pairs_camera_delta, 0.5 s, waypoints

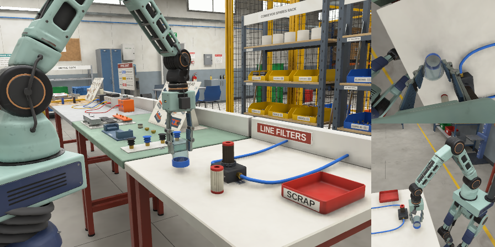R -18 75 993, 3 99 17, 88 -11 47, 55. Base. Camera 339, -3 -98 -18

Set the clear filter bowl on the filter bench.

position x=+1 y=+15 z=+3 rotation rx=+0.0 ry=-0.1 rz=-0.1 grip=-14 | base forward=+0 left=+0 turn_left=+0.0
